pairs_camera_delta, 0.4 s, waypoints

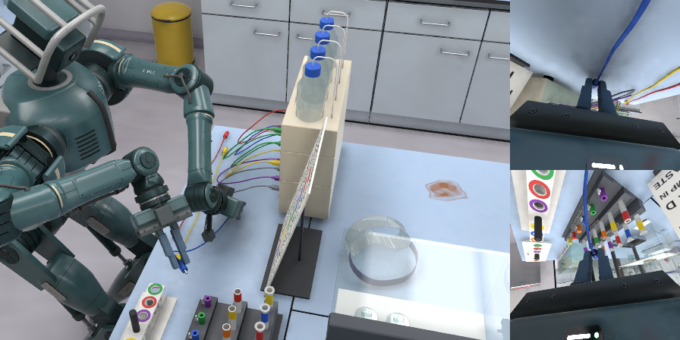R -151 182 1149, 39 92 0, 86 -36 37, 12. L -50 95 1498, 36 16 92, -86 -33 39, 12. Base. Camera 1048, 0 -77 -64

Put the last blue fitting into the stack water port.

R: position x=-6 y=-64 z=-7 rotation rx=+9.4 ry=-10.1 rz=-17.8 grip=-12 | L: position x=-7 y=-119 z=-102 rotation rx=-6.2 ry=+13.4 rz=+7.4 grip=-12 | base forward=+0 left=+0 turn_left=+0.0
